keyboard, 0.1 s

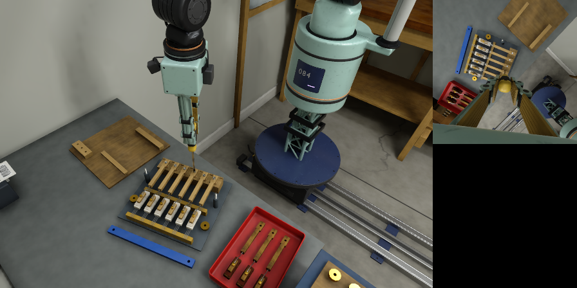R -64 558 590, 0 100 0, 15 0 99, 31. Base. Camera 785, 1 72 70, 100 -1 0

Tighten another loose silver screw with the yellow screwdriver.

> e9 x9
